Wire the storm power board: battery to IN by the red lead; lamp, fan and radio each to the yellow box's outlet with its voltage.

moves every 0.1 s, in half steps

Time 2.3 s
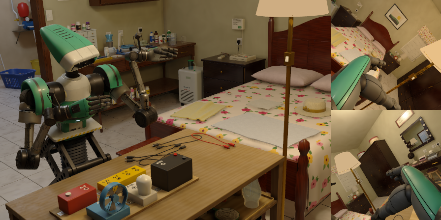C518 R422628676572512569566458438096t515488623i521606624m504606625r487607622l472604602e328699689 L506594771597510478478500402096t515512623i521394624m504394625r487393622l472396602e467674755

hold
Lm500502500
Li498500500m500519499r500511501l500502501
Li496500500m500544485r500542494l502524507
Li495500500m502555462r502563467l506554496
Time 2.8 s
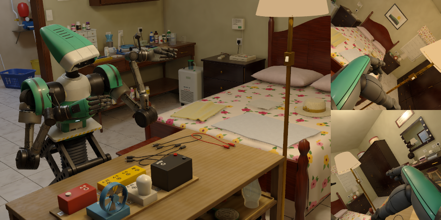C518 R422628676572512569566458438096t515488623i521606624m504606625r487607622l472604602e328699689 L506594771597510478478500402092t515512623i519394624m504416623r487410622l472402605e467674755

Lm502541456r503551448l507561468
Li498500500m502517469r502523457l505538455
Ll501511465
Lm500501494l500500486
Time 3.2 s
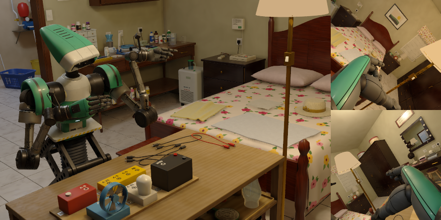C518 R422628676572512569566458438096t515488623i521606624m504606625r487607622l472604602e328699689 L506594771597510478478500402072t515512623i516395624m506456578r490461571l478462564e467674755

Lm500500496r500500498l500499494
Rm500498500 Lr500500498
Ri498500500m500481499r500489501l500498501 Lr500500498
Ri496500500m500456485r500458494l502476507 Lr500500498
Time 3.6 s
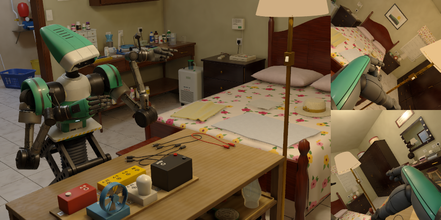C518 R422628676572512569566458438096t515488623i521606624m504601625r487604622l472604603e328699689 L506594771597510478478500402072t515512623i515395624m506456575r490461569l478461560e467674755

Ri495500500m502445462r502437467l506446496
Rm502459456r503450448l507439468 Lr500500498
Ri498500500m502483469r502477457l505462455 Lr500499499
Rl501490466 Lr500499499
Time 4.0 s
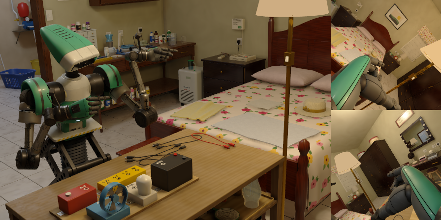C518 R422628676572512569566459438072t515488623i516605624m506544579r490540572l479538570e328699689 L506594771597510478478500402072t515512623i515395624m506456575r490460567l478461560e467674755

Rm500499494l500501484
Rm500500496r500500498
R501484496497500500500m500500497r500501496l501500496
R499460487493498503500
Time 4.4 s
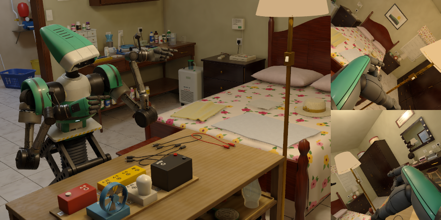C518 R422626675572513569567458438072t515488623i515605624m506544575r490540568l479539560e328698688 L506594771597510478478500402072t515512623i515395624m506456575r490460566l478461560e467674755

R500450473485496507500r500500498
R500454456476496510500r500500499
R500466444469498512500
R501478437465500515500
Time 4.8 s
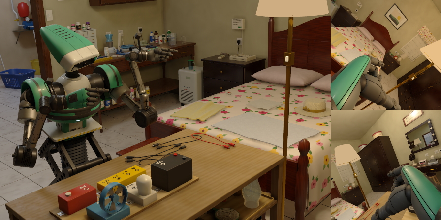C518 R422619665568531566572453448072t515488623i515606624m506544575r490540567l479539559e332688672 L506594771597510478478500402072t515512623i515395624m506456575r490460566l478461560e467674755

R500488434465502515500
R497494434467506516500
R499502436466508517500
R499506438464510516500e498456469
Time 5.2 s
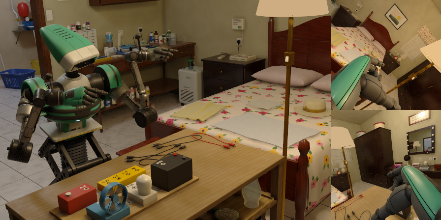C518 R422619651565554554576450458072t515488623i515606624m506544575r490540567l479539559e332676662 L506594771597510478478500402072t515512623i515395624m506456575r490460566l478461560e467674755

R499510438464512516500e497464476
R500514441467514516500
R500518441467518516500
R500522441468518514500
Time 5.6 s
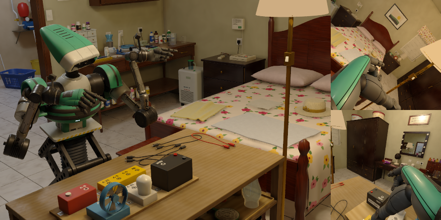C518 R422623638562572532577449462072t515488623i515606624m506544575r490540567l479539559e330669657 L506594771597510478478500402072t515512623i515395624m506456575r490460566l478461560e466674755

R500524441468520514500
R500528444468522514500
R500532444469524512500
R500536444470524511500e471494499
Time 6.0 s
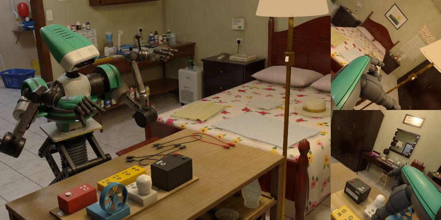C518 R422629626558581509577449462072t515488623i515606624m506544575r490540567l479539559e326666656 L506594771597510478478500402072t515512623i515395624m506456575r490460566l478461560e466674755

R500544444470524511500e467496501
R500550444472526512500e465498505
R501558450476526510500e459494506
R501564457478524507500e449488506
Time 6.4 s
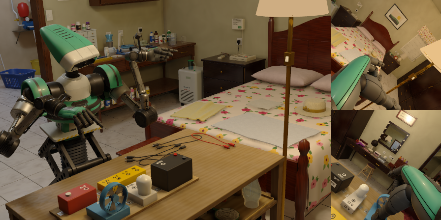C518 R422641612550584480574447458072t515488623i515606624m506544575r490540567l479539559e319665656 L506594771597510478478500402072t515512623i515395624m506456575r490460566l478461560e467674755

R500564468485516504500e452486505
R499556480490510503500e462488505
R500538493e475492504
R500518500
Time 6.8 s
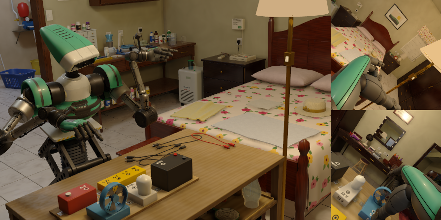C518 R422652608547584472572446457072t515488623i515606624m506544575r490540567l479539559e311662657 L506594771597510478478500402072t515512623i515395624m506456575r490460566l478461560e467674755

hold
R500498500
hold
R500498500 L499498502
Re502504497 Le507496493
R500496500e503510492 L499496502e514494488
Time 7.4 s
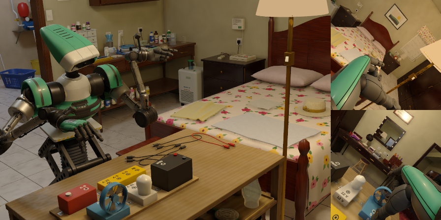C518 R422651608547584472572445457072t515488623i515606624m506544575r490540567l479539559e311662657 L506594771597510478478500402072t515512623i515395624m506456575r490460566l478461560e467674754

R500498500e505516489 Le518494481
R500496500e506518487 Le523492477
R499496502e509524484 Le526492474
Re512528484 Le530488472
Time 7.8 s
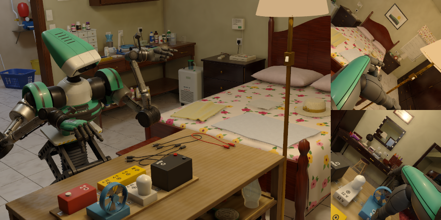C518 R422652608547584472572446457072t515488623i515606624m506544575r490540567l479539559e312666655 L506594771597510478478500402072t515512623i515395624m506456575r490460566l478461560e471673750

Re514532480 Le531486470
Re516534477 Le531486470
Re519536477 Le531486470
Re520536475 Le527484472
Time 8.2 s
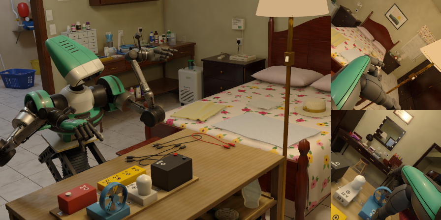C518 R422651608547584472572446457072t515488623i515606624m506544575r490540567l479539559e316673650 L506594771597510478478501402072t515512623i515395624m506456575r490460566l478461560e478670744

Re522536476 L500498500e524486473
Re523534475 Le522488476
Re525534476 Le519488479
R500498503e525534476 Le518490481
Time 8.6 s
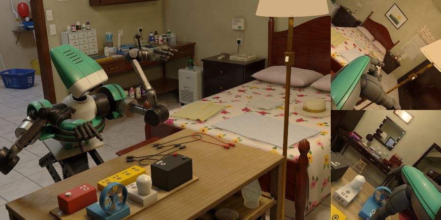C518 R422651608547584472572446457072t515488623i515606624m506544575r490540567l479539559e321680645 L506594771597510478478500402072t515512623i515395624m506456575r490460566l478461560e482667739

Re523530477 Le514492483
R499500502e521526481 L500500500e510494485
Re519522484 L500500500e507496490
R499502502e514518488 L500502500e506500492
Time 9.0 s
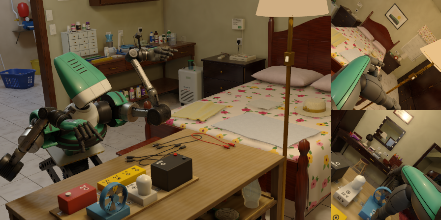C518 R422651608547584472572446457072t515488623i515606624m506544575r490540567l479539559e325686641 L506594771597510479478500402072t515512623i515395624m506456575r490460566l478461560e485666736

R500502500e510512490 Le503502495
Re506508495
hold
L500500500500502500500
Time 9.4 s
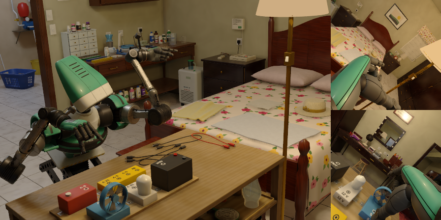C518 R422652608547584472572446457072t515488623i515606624m506544575r490540567l479539559e327688640 L506594771597510479478500402072t515512623i515395624m506456575r490460566l478461560e485665735

L500502500
R500502500
hold
R502500501501500498500t500504501i500497501 L501500498503500500500t500496501i500503501
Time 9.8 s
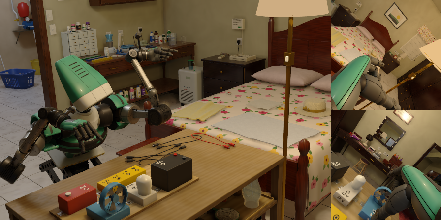C518 R422652608547584472572446457072t515488623i515606624m506544575r490540567l479539559e327688640 L506594771597510478478500403072t515512623i515395624m506456575r490460566l478461560e485665735

R509496504508502496500t500509502i500491502 L505500496509502501500t500491501i500509501e490508486
R518498505515506493500t500511501i500489501 L508502496518504503500t500489501i500511501e484506481
R526506508521508488500t500512500i500488499 L512506494525506506500t500488500i500512499e491512489
R531518512525510486500t500510496i500489493 L512510494530508506500t500489495i500513490
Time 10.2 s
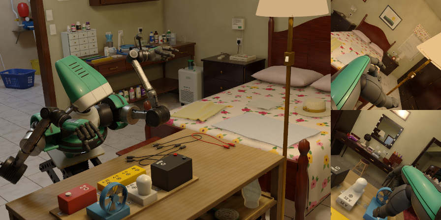C518 R425652610550584478567446450054t515500625i516593625m506544575r490540567l479539559e330688639 L507594770596515476475511404054t515500624i516407625m506456575r490460566l478461560e483667732

R537526514527512482500t500510490i500488485 L512512494534510507500t500488488i500514483
R540532513530512482500t500512483i500488484 L513514492537510507500t501488484i501511485
R541536514530512482500i501490489 L514514490537510507500t501491487i501510492
R540540516532512483500t501510491i502490496 L515514489537510507500t501489493i501510498
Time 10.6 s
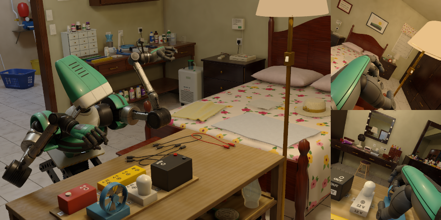C518 R433658613559580490556451433031t516515609i516576608m506544575r490540567l479539559e334693640 L510598768593526475467533412030t516485609i516424608m506456575r490460566l478461560e484670734

R540542516532512483500t501511497i501490500 L514516490536512508500t501491497
R540542516530512482500t501510499i500495500e526542511 L516516492536512508500t501492499i501505500
R540546516530512482500t501508500i500495500 L514516490537512507500t500498500i500501500
R538548515530512482500t500499499i501497498m500500499r500500499 L515518489537510507500t499498499i501506498m500500498r500500498l501500498e502516501
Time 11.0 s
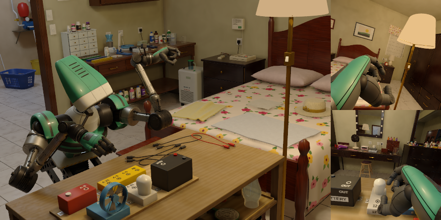C518 R442667617569573502543461419015t517526607i517568608m506544575r490540567l479539559e338702642 L513602766589538476458553427016t517475607i517432608m506456575r490460566l478461560e486673735

R534546511526510484500t499493500i500499500m500500499 L515518489537510507500t499503500i500503500m500500499r501500500l501500500e498514499
R527544510521510488500t500498500i500499500m501500500 L515518489536512508500t500497500r501500500e493514493
R521542508517508490500t501503500m500500501 L515518489536512508500t501496499i501503499r500500501l500500501e495512497
R514534508512504494500t501504500 L515518489534512507500t501500500i500499500m500500501
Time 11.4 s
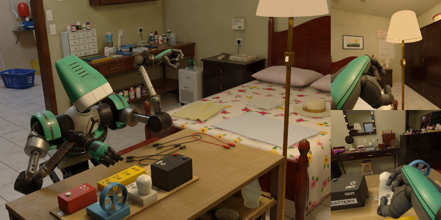C518 R448675619576565508534471410016t517524607i517566607m507544574r490540566l479539559e341709646 L516606764585548480450568446013t517474606i518435607m506456573r491460566l479461560e485676734

R507522505507502497500t500504500 L515520489537512507500t501499500i500499500
Rt500507498i501492497m500500498r500501498l500500499 L516520487537514507500t500499501
R500500500t500502500i500500501m500500499r500501500l500500501 L516520487536514508500t500498500
Rt500499500i500502501m500500501l500500501 L515520489534514507500
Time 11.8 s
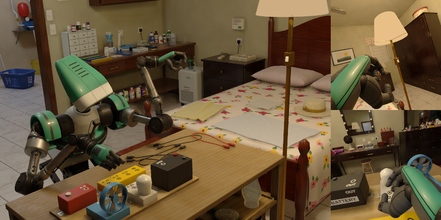C518 R449678620577563509533473409008t517530605i518562606m506543573r490540565l479539559e341711647 L520610761581557487442576471012t517472607i518434607m506456574r490460566l479461560e486678736

Rt500498501m500500501r500500501 L516520487534514507500e498510496
L516522487535514505500e490508486
L518522485535514505500e493508493
L516522487534514507500
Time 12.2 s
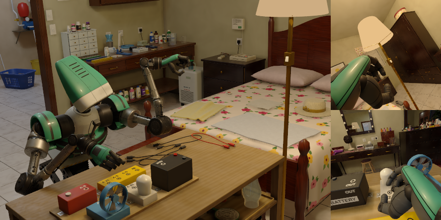C518 R449678619577564509533473409012t517528606i518566608m506543574r490540566l479539560e341711647 L523615758577563495437577497012t517472606i518434607m506456574r490460566l479461560e485681735

L517520490534516507500
L517522490534516507500
L518524485534516507500
L519526484534518507500e498506499
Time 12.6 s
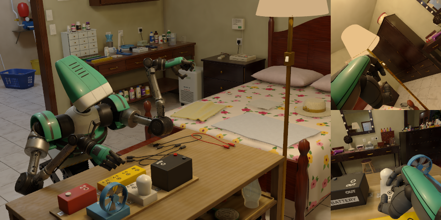C518 R449678619577563509533473409012t517528606i518566608m506543574r490540566l479539560e341711647 L527620756574568503434571523012t517472606i518434607m506456574r490460566l479461560e487682738

L518524485534518507500e491502489
L516524487534518507500e493500493
L516524487533520506500
L519526487531520508500e502506504
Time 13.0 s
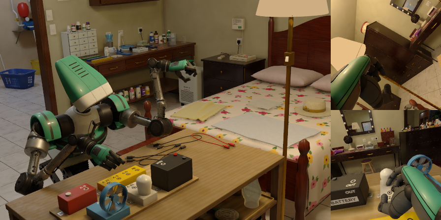C518 R449678619577563509533473409012t517528606i518566608m506543574r490540566l479539560e341711647 L530626754571570510435559548012t517472606i518434607m506456574r490460566l479461560e486683737

L519526487531520508500e492498487
L518528485531522508500e479492471
L516528484531524508500e473488466
L518526485531524508500e473484466
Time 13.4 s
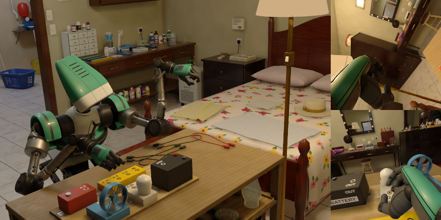C518 R449678619577563509533473409012t517528606i518566608m506543574r490540566l479539560e341711647 L534632751569570515442542570012t517472606i518434607m506456574r490460566l479461560e483682732

L519528487530524506500e471484468
L520532485529524508500e473484469
L520530485529524508500e475478473
L520530485527526507500e476478475
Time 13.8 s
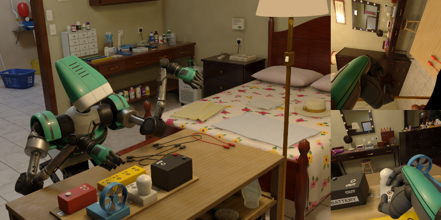C518 R449678619577564509533473409012t517528606i518566608m506543574r490540566l479539560e341711647 L539638748568571518454522586012t517472606i518434607m506456574r490460566l479461560e477678726

L520530485527528507500e476476478
L519532487526528508500e478474482
L520534485524530507500e482474485
L522532483523530506500e485472487
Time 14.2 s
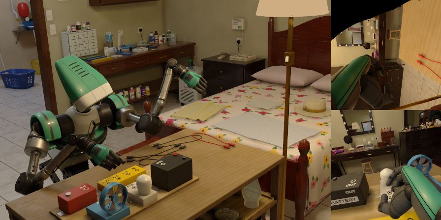C518 R449678619577563509533473409012t517528606i518566608m506543574r490540566l479539560e341711647 L542644745568571518469505595012t517472606i518434607m506456574r490460566l479461560e473673722

L522534483521532508500e487472491
L522534483520532509500e491470496
L522536486519534508500e494468498
L525538486517534507500e497470500
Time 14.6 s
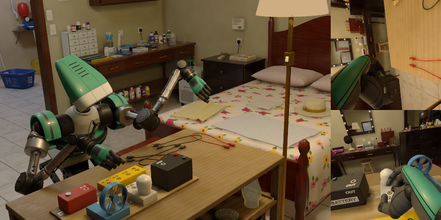C518 R449678620577563509533473409012t517528606i518566608m506543574r490540566l479539560e341711647 L548652741568573512496488599012t517472606i518434607m506456574r490460566l479461560e471667721

L527540482514534508500e502470504
L527538482511536508500e506468509
L526542484509538509500e512472514
L529542484507538507500e516472519
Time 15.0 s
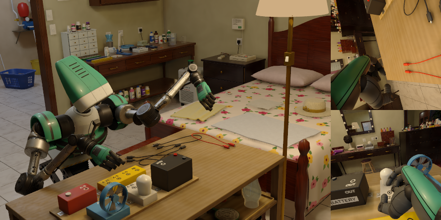C518 R449678619577563509533473409012t517528606i518566608m506543574r490540566l479539560e341711647 L554661737565576501522479595012t517472606i518434607m506456574r490460566l479461560e472661722

L530546482503538507500e521478522
L532548483500536507500e525480527
L533552481495536507500e531486532
L535552481492538504500e537492538
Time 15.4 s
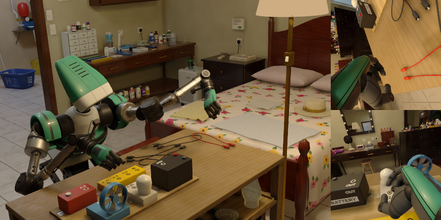C518 R449678619577563509533473409012t517528606i518566608m506543574r490540566l479539560e341711647 L560671733559579485548480586012t517472606i518434607m506456574r490460566l479461560e477656728

L535560481488536504500e540506540
L538560480482534502500e545516547
L539564479477532498500e547522551
L538568480475528497500e542528552
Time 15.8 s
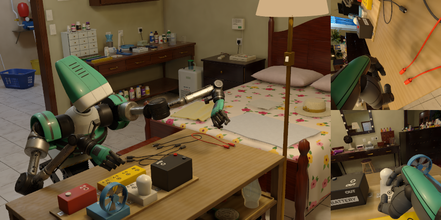C518 R449678619577563509533473409012t517528606i518566608m506543574r490540566l479539560e341711647 L568684727551577462569490572012t517472606i518434607m506456574r490460566l479461560e486659738

L534564483473522496500
L529558486473516493500
L522552489479510492500
L516542492486504495500
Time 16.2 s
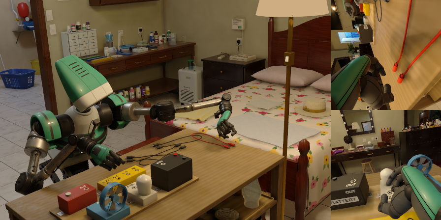C518 R449678620577563509533473409012t517528606i518566608m506543574r490540566l479539560e341711647 L574696723548567443577499563012t517472606i518434607m506456574r490460566l479461560e493666747

L508522496492502497500
hold
hold
hold
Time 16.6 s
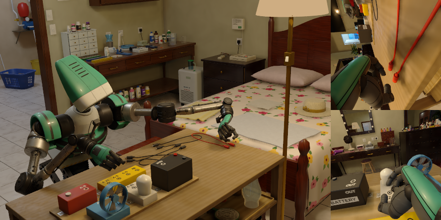C518 R449678619577563509533473409012t517528606i518566608m506543574r490540566l479539560e341711647 L575699722548564440578501563012t517472606i518434607m506456574r490460566l479461560e493668748

L506512499500498500500
L511524498
L511526498500498500500
L506522499
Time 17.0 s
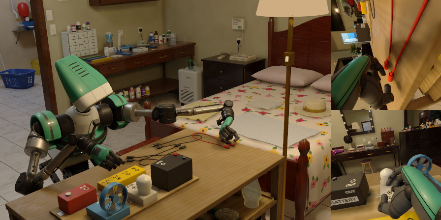C518 R449678619577563509533473409012t517528606i518566608m506543574r490540566l479539560e341711647 L577703722548564440577501563012t517472606i518434607m506456574r490460566l479461560e494670750

L502516501
L499514502
L500510500
L500510500
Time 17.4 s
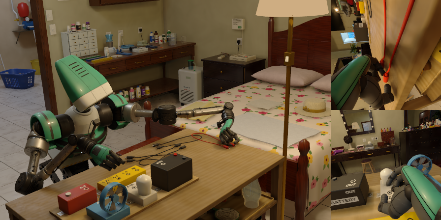C518 R449678620577563509533473409012t517528606i518566608m506543574r490540566l479539560e341711647 L577706722549564440577501564012t517472606i517435607m506456574r490460566l479461560e494671750

L500512500
Li500500501
L500510497503500500500
Li500499501
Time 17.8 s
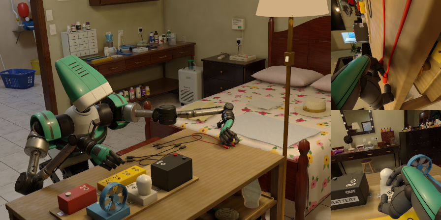C518 R449678620577563509533473409012t517528606i518566608m506543574r490540566l479539560e341711647 L577706722548564440577502564011t517472606i518435607m506456574r490460566l479461560e495672751

hold
Li500498501
Lt500497500i500502500
Lt500495500i500505500
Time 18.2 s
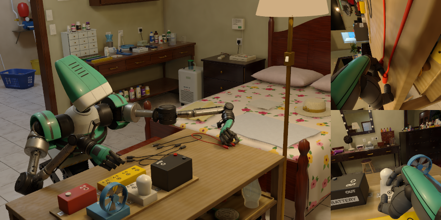C518 R449678620577563509533473409012t517528606i518566608m506543574r490540566l479539560e341711647 L577706722548565441577502564011t517472606i518436608m506456574r490460566l479461560e495672751

hold
Lt501497500i501505500
Lt501498500i501504500
Li501504501
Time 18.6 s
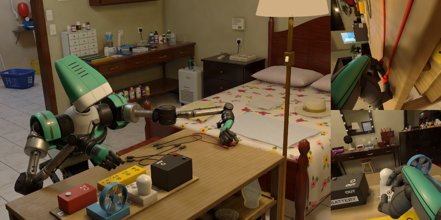C518 R449678619577563509533473409012t517528606i518566608m506543574r490540566l479539560e341711647 L577706722548565441577501564004t517467606i518440607m506456574r490460566l479461560e494672750

Lt501499499i500503499r500500499l500500499
Lt502491495i502509495m500500497r500500497l500500497
Lt502484491i503515490l501500497
Lt502483491i503516490m500500497r500500497
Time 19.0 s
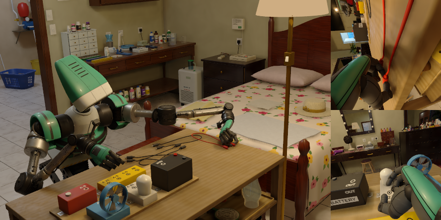C518 R449678619577563509533473409012t517528606i518566608m506543574r490540566l479539560e341711647 L577706722548564441577501564003t517466605i519441607m506456573r490460564l479461558e494672750

Lt502481490i503518489m500500497r500500497l501499497
Lm500500497
Lm500500497r500500497l500500498
Lm500500497r500500497l500500498
